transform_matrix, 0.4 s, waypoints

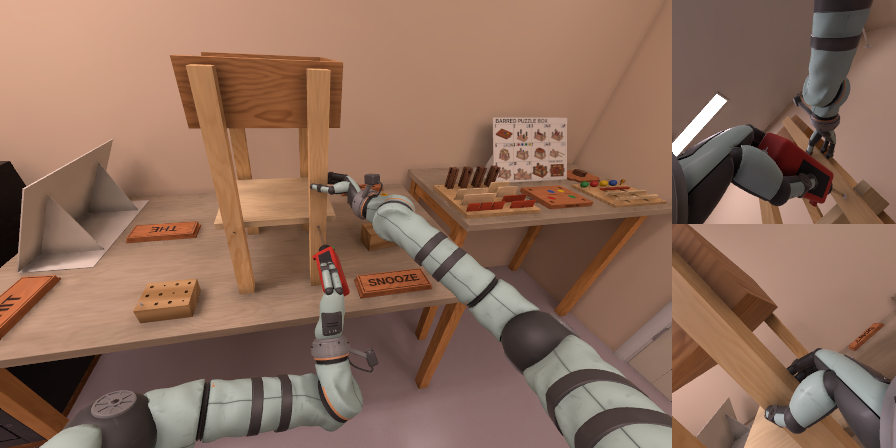R 758 -92 1044, 34 94 0, 94 -34 -1, 27, tips 11 21 104, 17 60 105, 1 61 105. L 575 -91 931, 100 -2 1, 1 -1 -100, 31, tips 28 -16 103, 15 -62 105, 3 -57 103. Base. Head -11 21. Camera 207 -19 1302, 81 -18 -56, -19 -98 4
right matrix: 0.008 0.939 0.343 0.758 -0.004 -0.343 0.939 -0.092 1.000 -0.009 0.001 1.044; gripper: 0.027; thumb: 0.011 0.021 0.104; index: 0.017 0.060 0.105; middle: 0.001 0.061 0.105
left matrix: -0.021 0.008 1.000 0.575 -1.000 -0.009 -0.021 -0.091 0.009 -1.000 0.008 0.931; gripper: 0.031; thumb: 0.028 -0.016 0.103; index: 0.015 -0.062 0.105; middle: 0.003 -0.057 0.103
base: 0.000 0.000 0.000
head: -0.195 0.366

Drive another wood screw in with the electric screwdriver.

right matrix: 0.002 0.937 0.348 0.757 -0.001 -0.348 0.937 -0.092 1.000 -0.002 0.000 1.044; gripper: 0.012; thumb: 0.017 0.056 0.088; index: 0.016 0.032 0.094; middle: 0.004 0.045 0.099
left matrix: -0.015 0.006 1.000 0.584 -1.000 0.004 -0.015 -0.090 -0.004 -1.000 0.006 0.930; gripper: 0.016; thumb: 0.019 -0.058 0.085; index: 0.017 -0.034 0.095; middle: 0.003 -0.048 0.100
